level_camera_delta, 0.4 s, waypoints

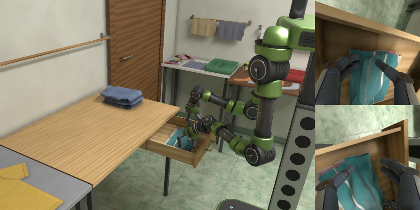R 293 862 1621, 31 94 -16, 74 -34 -58, 59, tips 0 -39 145, 12 38 146, -12 38 147. L 197 893 1401, -28 95 14, -89 -31 32, 35, tips 0 27 146, 12 -25 147, -12 -25 146. Base. Camera 1631, 2 41 91, 100 -5 0

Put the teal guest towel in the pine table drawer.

R499499497502500503495t500504500i500496500m500496500 L499501500500500500499t500500500i500500500m500501500 B500500500
